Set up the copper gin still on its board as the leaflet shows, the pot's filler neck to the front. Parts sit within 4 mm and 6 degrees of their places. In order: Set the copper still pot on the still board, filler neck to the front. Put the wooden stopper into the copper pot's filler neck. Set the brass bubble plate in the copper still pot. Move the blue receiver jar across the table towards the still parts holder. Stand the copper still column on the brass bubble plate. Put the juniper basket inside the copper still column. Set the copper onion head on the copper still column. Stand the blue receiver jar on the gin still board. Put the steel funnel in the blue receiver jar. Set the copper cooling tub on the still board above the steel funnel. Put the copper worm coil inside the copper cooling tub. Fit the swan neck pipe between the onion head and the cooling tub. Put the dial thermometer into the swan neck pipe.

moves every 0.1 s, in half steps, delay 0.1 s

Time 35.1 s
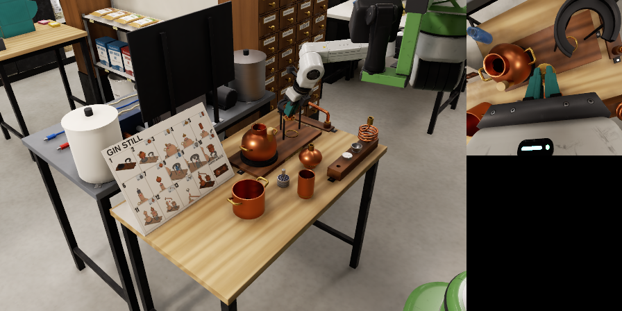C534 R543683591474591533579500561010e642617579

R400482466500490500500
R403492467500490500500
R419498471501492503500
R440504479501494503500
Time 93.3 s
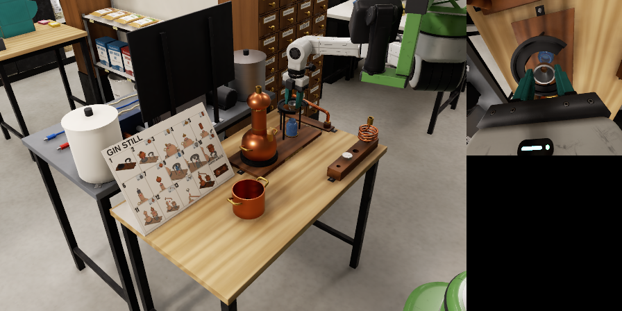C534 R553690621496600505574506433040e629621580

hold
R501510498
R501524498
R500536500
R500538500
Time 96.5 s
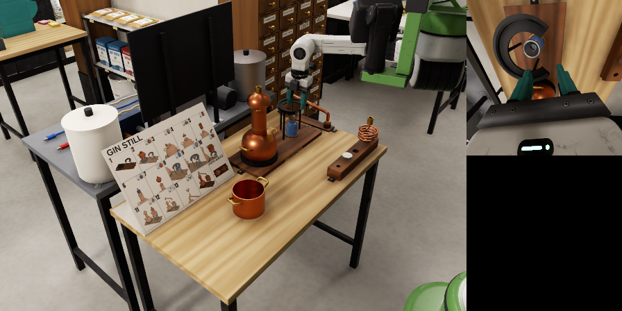C534 R555685607496600506585507447047e636619580

R500492416504462495500
R498492416503462497500
R493494418503462497500
R491494422505462498500
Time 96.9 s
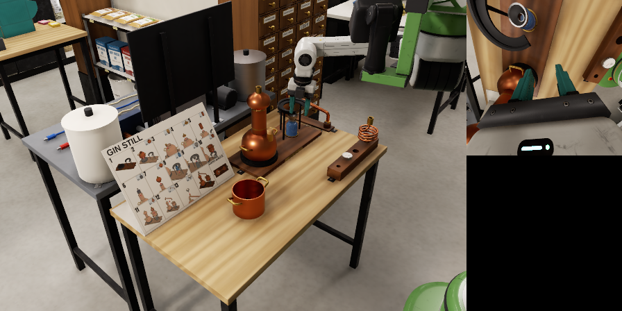C534 R555683589497600509596506472044e639616580

R488496425505462498497
R486498426505462498500
R483500432504462500500
R482500435504462500496
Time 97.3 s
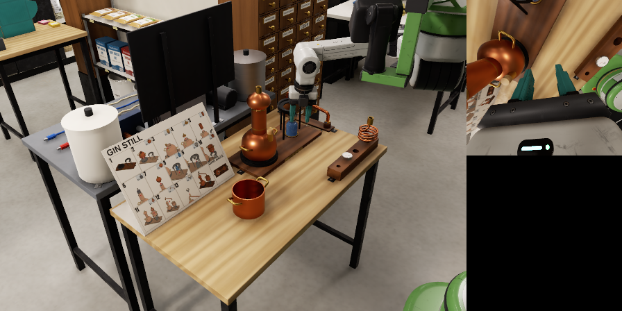C534 R553682573495599512600505500044e636614581

R480500435506462500500
R478500436506462500500
R476502435506462500500
R474502434504462501500
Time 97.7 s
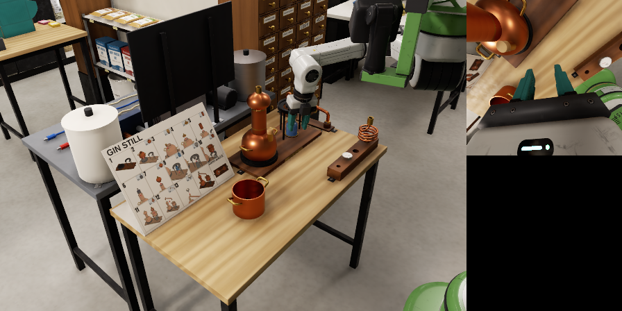C534 R548683560492599515596504527040e629613582

R472504434504462501500
R471504435506462502497
R470504437506462502500
R470504439506462502500
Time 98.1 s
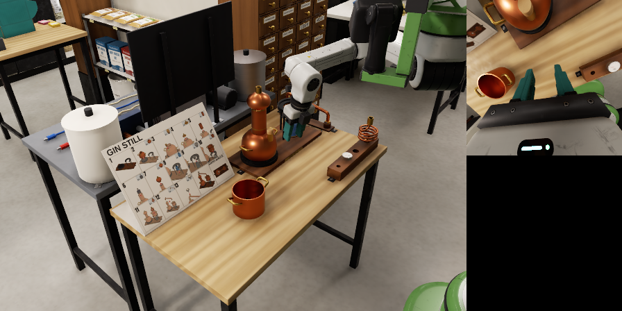C534 R543683546487598516585503553040e619613582

R467506440505462504500
R465508440505462504500
R462508438505462504500
R458510437505462504500
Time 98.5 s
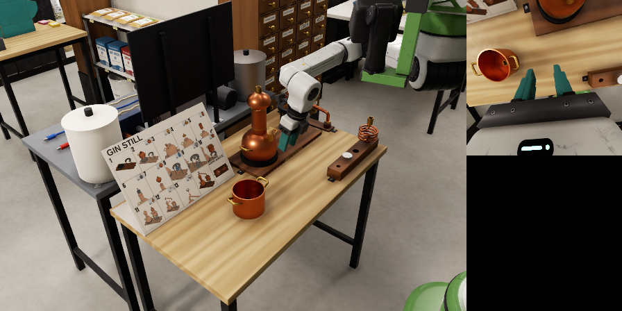C534 R536685534480597515567502574037e607614580

R454512435502462505500
R452512435502462505497
R450512436504462506500
R444514438504462506500
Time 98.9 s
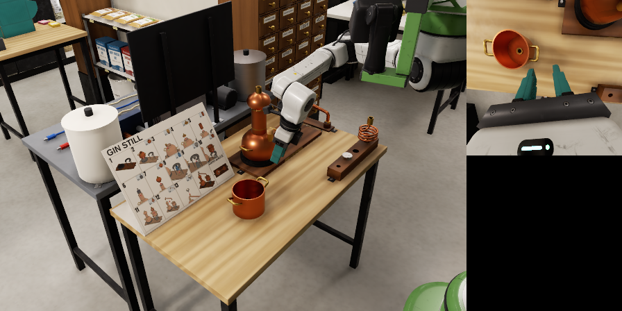C534 R526687520474596511544502590034e593615577

R443518437502462505500
R440518438502462505500
R438518438502462507500
R440518438502464507497
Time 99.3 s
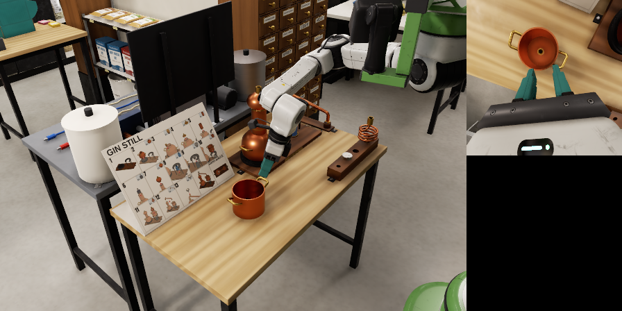C534 R514691507468595505518500598034e579617570

R451518449500472504500
R466516466500480504500
R480518479499488502500
R490520488
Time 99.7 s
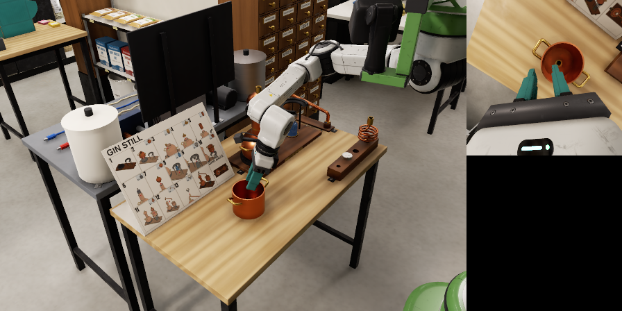C534 R504695497464593499497500600031e570619564

R496514494
R498504499
hold
hold
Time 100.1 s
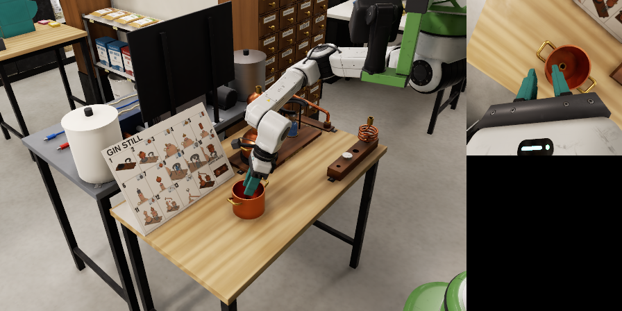C534 R502698495464593498494500600031e568621562

hold
R500512500499500502497
R500526500
R500542500
R500548500500500500493
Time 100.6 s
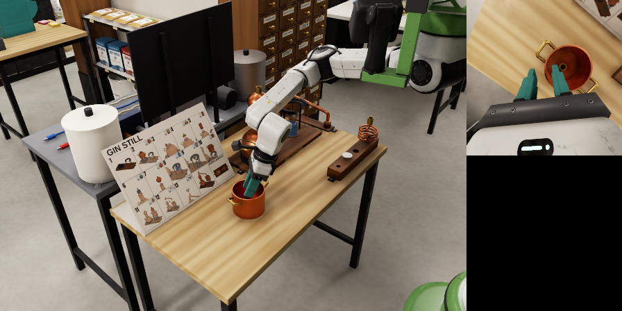C534 R502700495464593498494500600031e569623562

R500546500
R500538500
R500528500
R502522501
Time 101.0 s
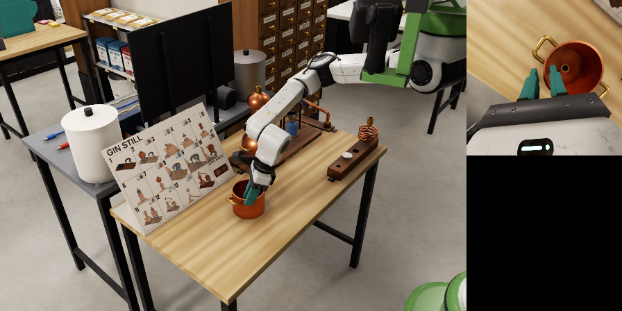C534 R502710495464593498494500600024e569628560

R502512501
hold
hold
R500498500500500500476
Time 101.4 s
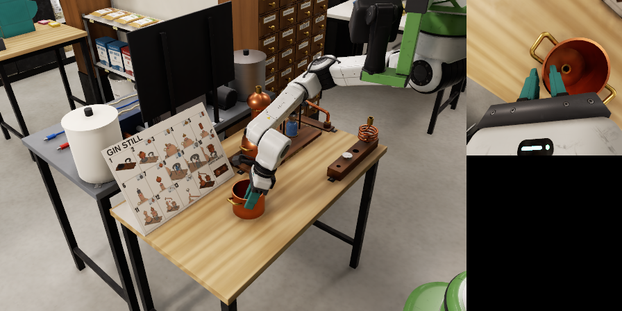C534 R502713495464593498494500600024e569630560

hold
hold
hold
hold
hold
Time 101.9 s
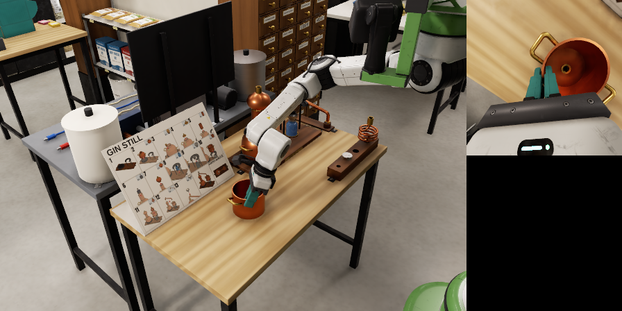C534 R502713495464593498494500600006e569630560

hold
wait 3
R505484504
R513468511
R532452529
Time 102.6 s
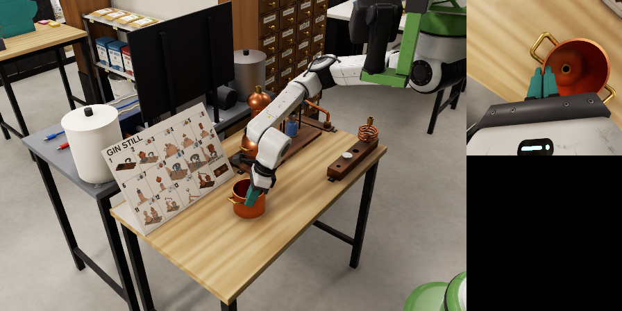C534 R503711496464593497494501600006e570630560

R553444546
R568438558
R573436560
R574438565502498501500
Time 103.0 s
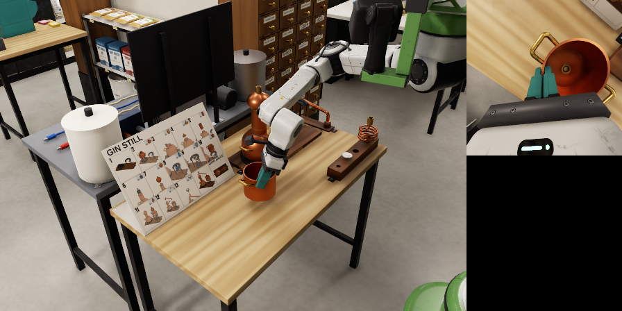C534 R514700505464593497494501600006e580622570

R572440568
R568442573
R565444576501498498500e605426534
R561446581
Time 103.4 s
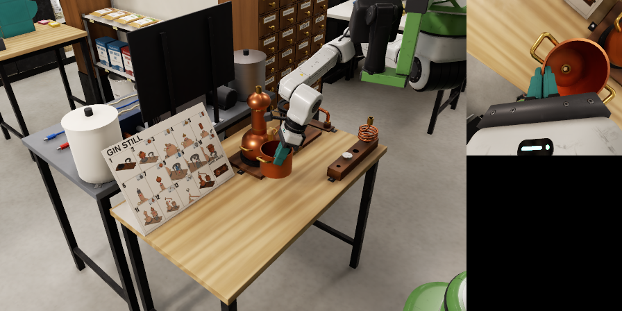C534 R529687520463593497493500600006e600610580

R559450587502498501500
R553452591
R550456594500498500500
R546458599500498500500
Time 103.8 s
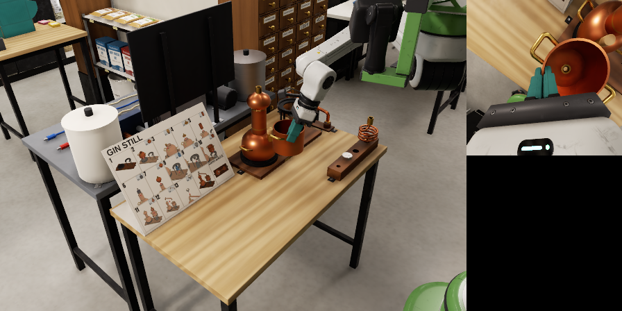C534 R541677538463593497492500600006e624596583

R543462600
R538464602502498501500
R533468605
R529472610
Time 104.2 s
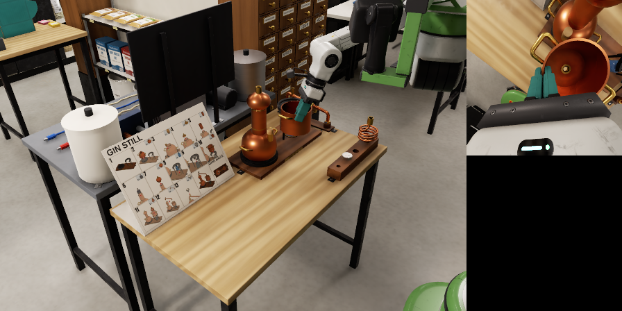C534 R549670559464593495490501600006e645589579

R524478612502498501500
R515486613
R508490614
R504494613
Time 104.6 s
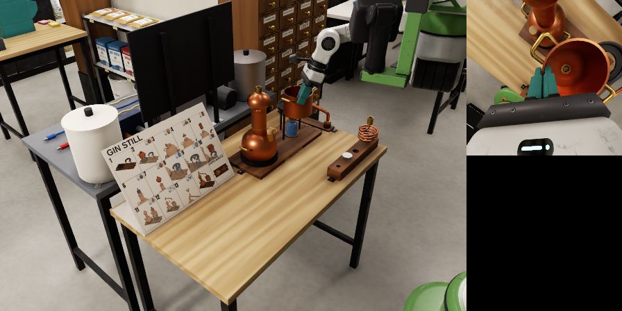C534 R553666582463593495489501599006e654591577

R501496610
R499500592502498501500
R498504572
R499510547
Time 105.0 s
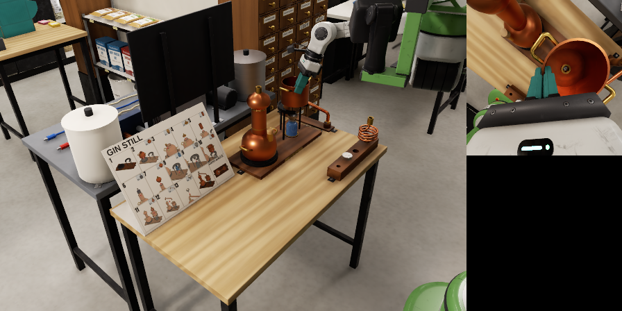C534 R554666603463593494488502599006e652596578

R499514525
R499510508
hold
R500498500
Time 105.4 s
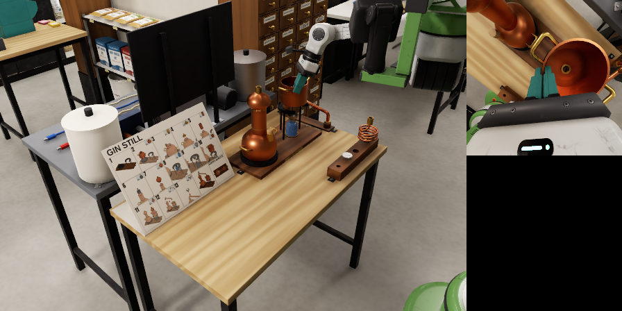C534 R553669608463593494488501599006e649600579

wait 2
R500506500504500500500
R500516500
R500520500504500500500
R500516500
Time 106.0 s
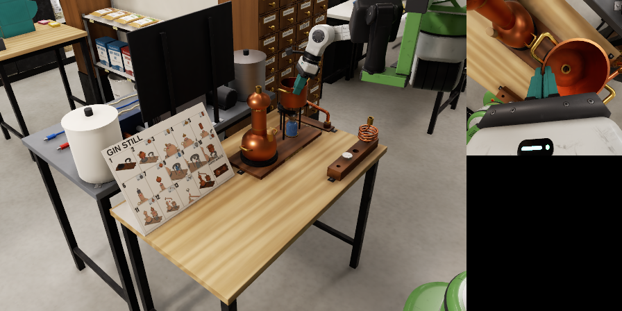C534 R553671608464593496488500599006e649600579

R500514500
R502512501
R502506501
R500500500
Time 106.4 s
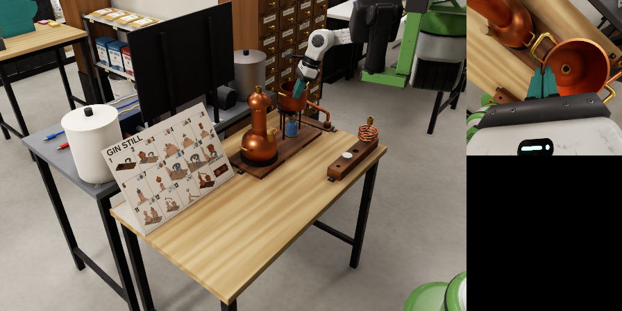C534 R553675608464593497489499599006e649602579

hold
hold
R500500500500500500514
hold
hold
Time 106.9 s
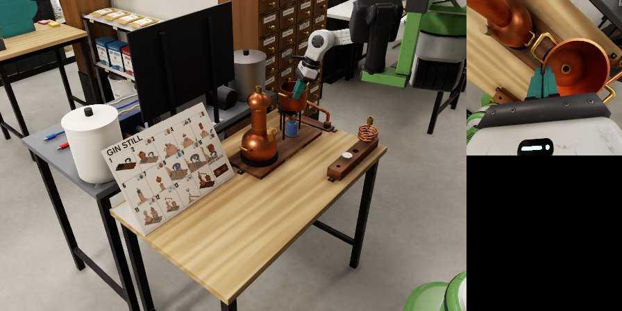C534 R553675608464593496489500599006e649602579

hold
hold
hold
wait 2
R500482500
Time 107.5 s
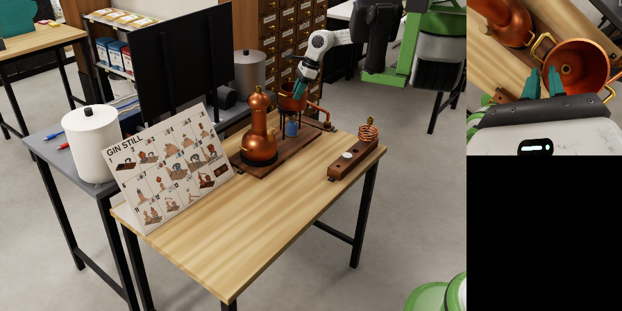C534 R553675608464593497489499599020e649602579

R501464498
R508444497500502500500
R519440495500506500503
R541454488499518502500
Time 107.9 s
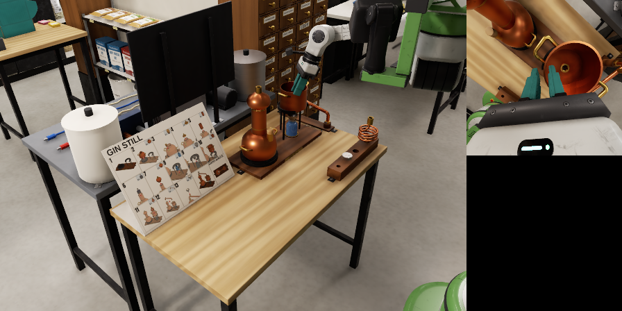C534 R554669608464593497489499599020e650598579

R564480479499530502506
R578496476499538502500
R580502475499540502506
R578506476499540502500
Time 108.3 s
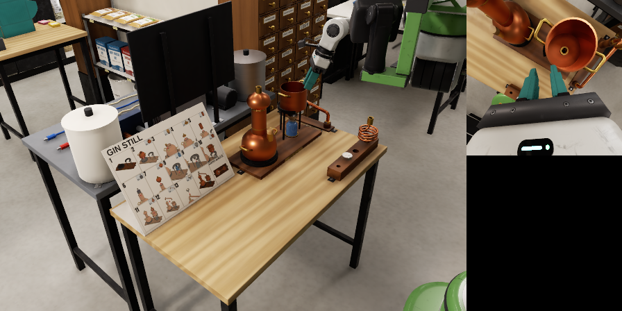C534 R565663604463593504508499600026e663591573

R573508477499540502500
R568510479499540502500
R565512482499540502505
R565516482499540502500
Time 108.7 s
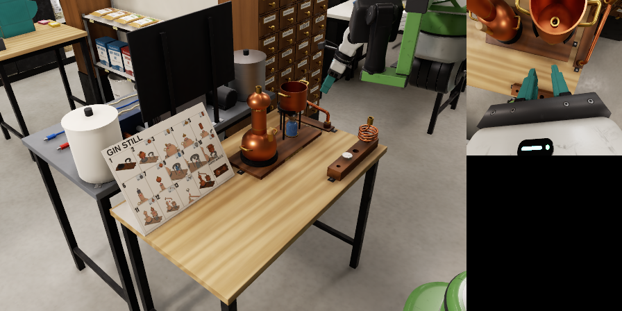C534 R581665600464592515537499593029e676585565

R565516480502540501500
R564516479502540501500
R563518481500540500505
R565520482499540502500
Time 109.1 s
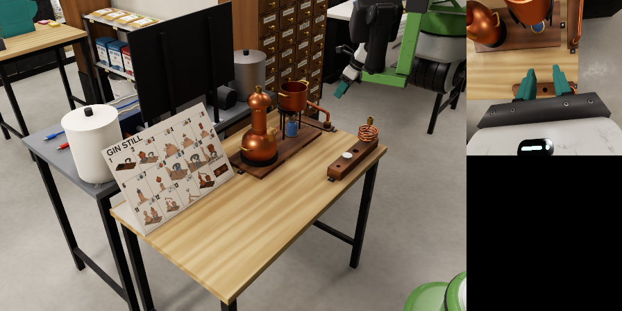C534 R594668596469592526562499579034e684580557

R567524481501540503503
R570526480502540501500
R572530478502540501503
R573534477500538500500
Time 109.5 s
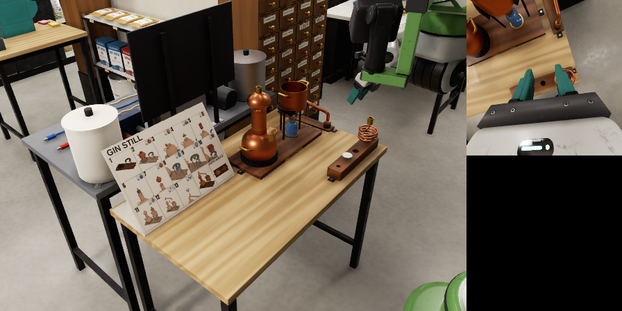C534 R608673592476591534582500558042e691580549

R571536478500538500500
R558532484502532501500
R543526489502524501500
R527524496501514498500
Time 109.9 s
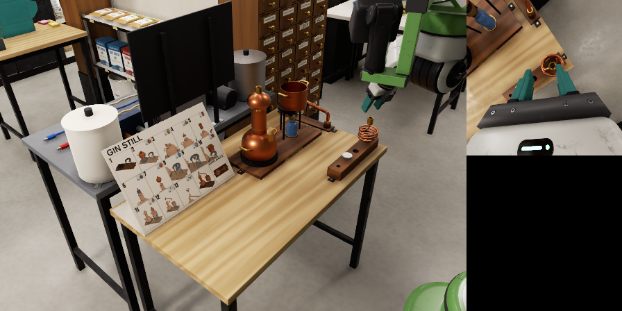C534 R622680587485590540594500534045e699586541

R515524501499504497503
R506516502
R502506501500500500500
hold
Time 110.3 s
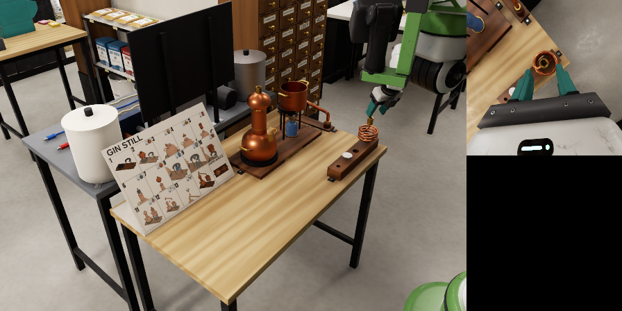C534 R626685587488591541596500529045e701590539

R500498500
hold
hold
hold
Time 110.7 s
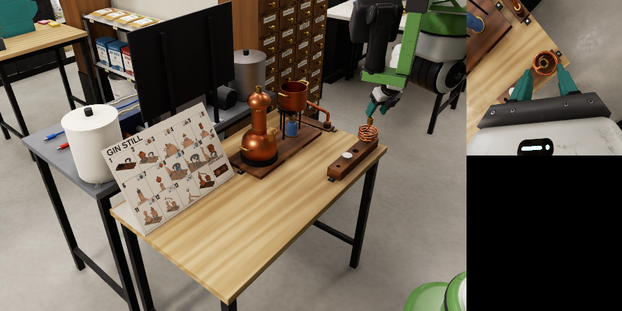C534 R626685587488590541596500529048e701591539

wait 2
R498510506500500500497
R498522512
R494534515
R494540517500498500494
R496538516
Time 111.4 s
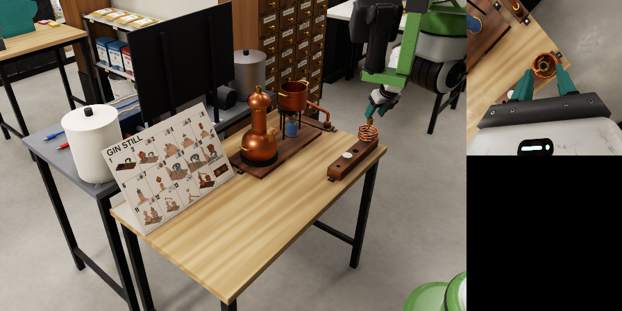C534 R626689589488591541596500528045e700594541

R497530514
R496524511
R497520507
R499510504
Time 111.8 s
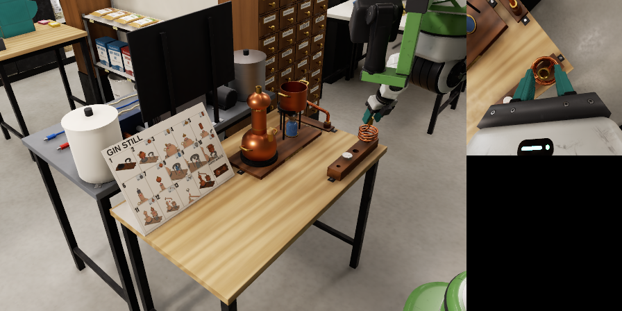C534 R625696592488591541596500529040e699600543

hold
hold
R500500500500500500460
hold
hold
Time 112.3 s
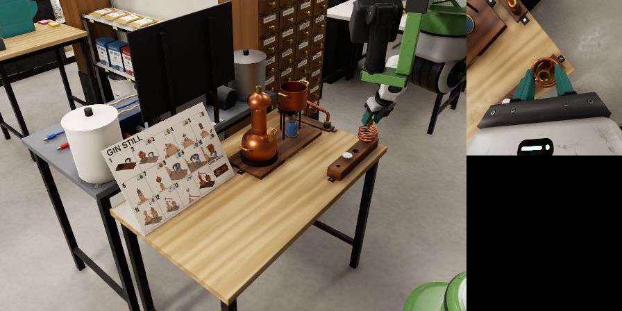C534 R624697593488591541596500529040e698601544

hold
hold
hold
hold
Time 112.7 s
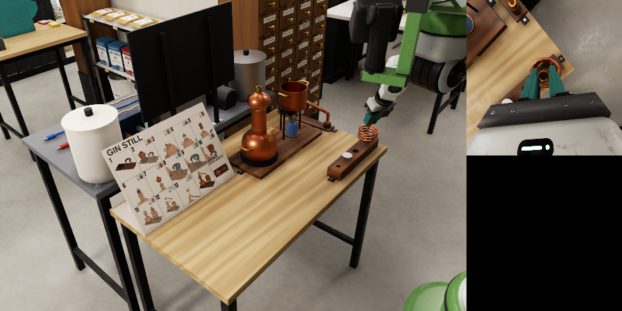C534 R624697593488591541596500529021e698601544

hold
R500484500e499482504
R500468500
R500454500
R500448500
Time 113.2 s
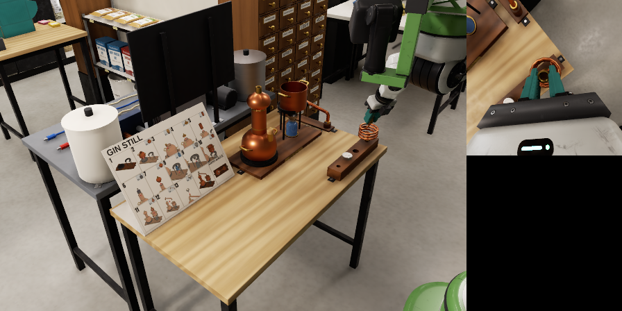C534 R624694593488591541596500529021e698598544

R495444502
R488444504
R472436511
R457426518
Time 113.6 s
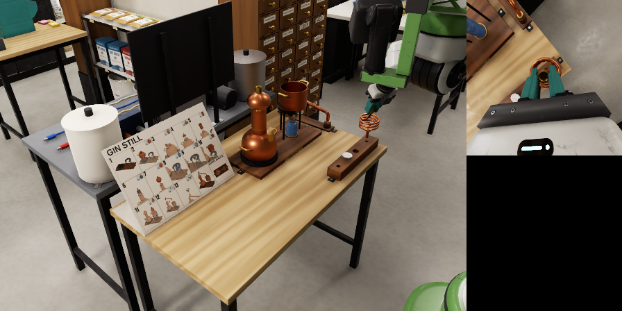C534 R623683593488591541596500529021e698590543

R444418523e461444534
R439414526
R436414527
R434418528
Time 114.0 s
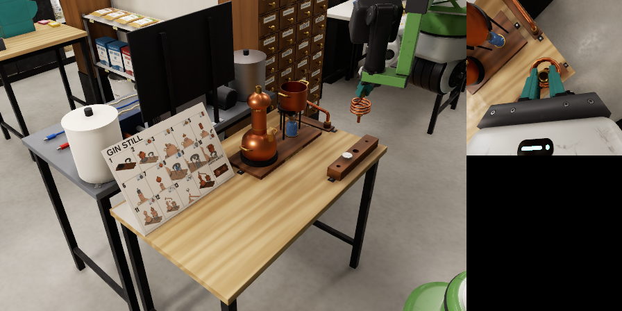C534 R613667598488591540596500529021e691579549

R429422529
R424426531
R421430532e447498544
R418436535e444504545
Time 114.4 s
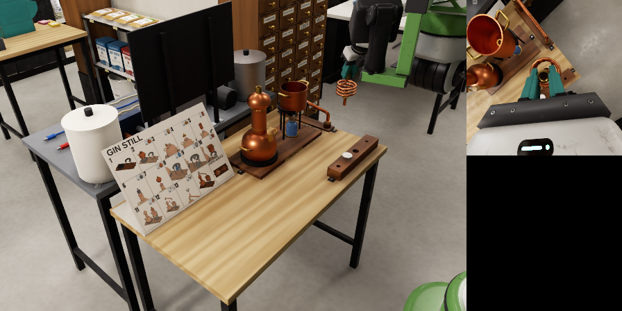C534 R598650604488591540596500529021e680571557

R415444536e431496546
R411450537502502501500
R407460537
R404470538
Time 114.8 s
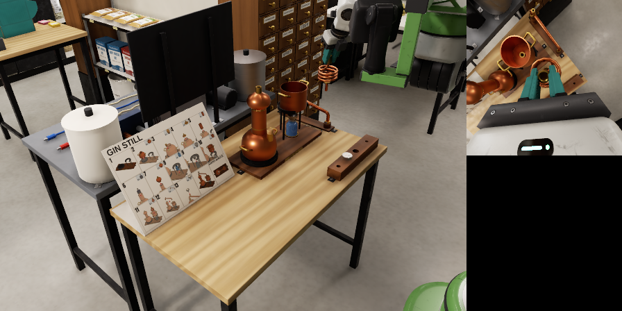C534 R580639611488591540596500529021e666570567

R403486540
R406502539
R424528531
R446548522
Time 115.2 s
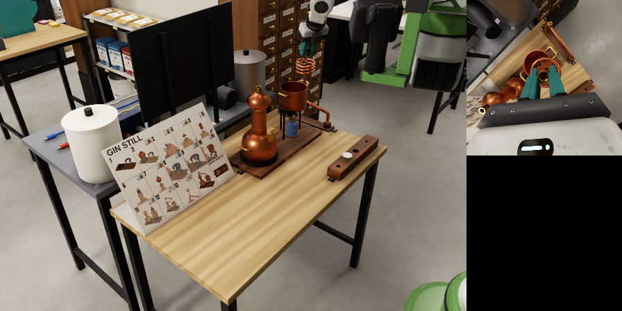C534 R560635619488591541596500528021e646571575

R474564512
R492568503
R502560501
R503542499
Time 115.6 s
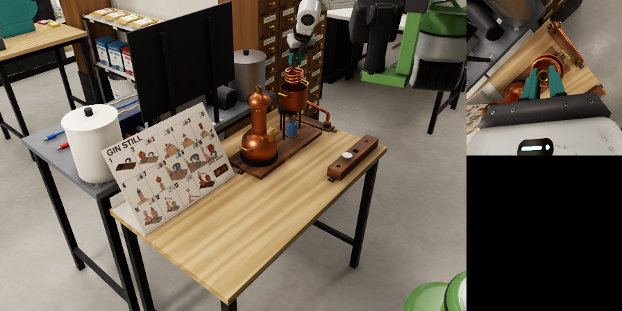C534 R553647623488590541596500528021e639578579

R501520498
hold
hold
hold
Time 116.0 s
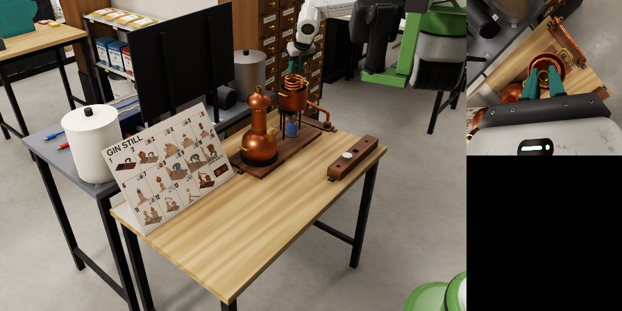C534 R553653622488590541596500528021e638581580

hold
R500510500
R501520498
R501522498
R501518498
R500520500
